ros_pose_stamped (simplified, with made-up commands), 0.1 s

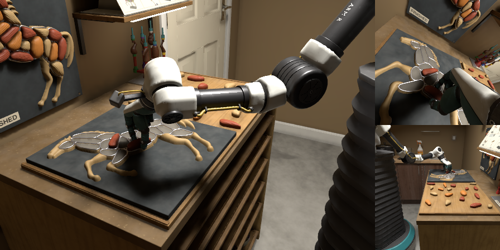R 546 -387 51, 1 0 -100, 29 -96 0, 18, tips 16 24 124, 15 70 125, 7 44 67, -10 43 58, -22 41 52. Base. Camera 684 308 471, -32 -82 -47, -93 37 -1
pose: {position: {x: 0.5463, y: -0.3869, z: 0.0508}, orientation: {x: -0.989, y: -0.145, z: -0.003, w: 0.002}}
gripper: {position: 0.0182}
thumb: {thumb_x: 0.0156, thumb_y: 0.0237, thumb_z: 0.1241}
index: {index_x: 0.0149, index_y: 0.0699, index_z: 0.1253}
middle: {middle_x: 0.0067, middle_y: 0.0438, middle_z: 0.0668}
ring: {ring_x: -0.0102, ring_y: 0.0426, ring_z: 0.0581}
little: {little_x: -0.0224, little_y: 0.0412, little_z: 0.0517}
base: {forward: 0.0000, left: 0.0000, turn_left: 0.000}

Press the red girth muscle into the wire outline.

pose: {position: {x: 0.5469, y: -0.3869, z: 0.0599}, orientation: {x: -0.989, y: -0.145, z: -0.003, w: 0.002}}
gripper: {position: 0.0186}
thumb: {thumb_x: 0.0157, thumb_y: 0.0233, thumb_z: 0.1241}
index: {index_x: 0.0150, index_y: 0.0698, index_z: 0.1253}
middle: {middle_x: 0.0062, middle_y: 0.0439, middle_z: 0.0726}
ring: {ring_x: -0.0102, ring_y: 0.0404, ring_z: 0.0617}
little: {little_x: -0.0213, little_y: 0.0386, little_z: 0.0574}
base: {forward: 0.0002, left: -0.0001, turn_left: 0.000}
